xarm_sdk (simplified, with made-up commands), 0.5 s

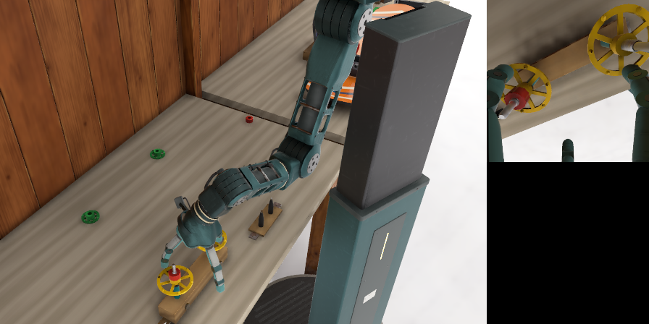R 8 431 931, 0 0 -100, -51 -86 0, 148, tips 0 -84 152, 73 42 153, -73 42 153. Base. Camera -664 793 1855, 63 -45 -63, -57 -82 1
arm.set_servo_cartesian([8.2, 431.0, 930.9, -179.8, 0.0, -30.9])
arm.set_gripper_position(850)
arm.move_thumb(0.0, -84.3, 152.3)
arm.move_index(73.0, 42.1, 152.6)
arm.move_middle(-72.9, 42.1, 152.6)
base.move(0.0, 0.0, 0.0)

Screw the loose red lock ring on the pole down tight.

arm.set_servo_cartesian([11.1, 496.0, 932.8, -179.7, 0.0, -9.0])
arm.move_thumb(0.0, -83.7, 152.9)
arm.move_index(73.2, 42.3, 152.4)
arm.move_middle(-73.1, 42.3, 152.5)
